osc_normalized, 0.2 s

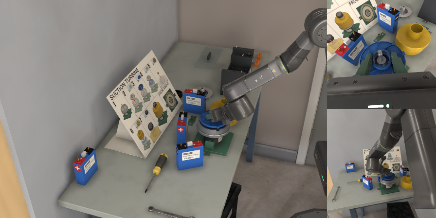R 596 -96 141, 40 -67 -63, -86 -51 0, 46. Camera 635 1287 1129, 10 -82 -57, -99 -10 -3

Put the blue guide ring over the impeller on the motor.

[0.003, 0.000, -0.007, 0.000, 0.000, 0.000, 0.34]
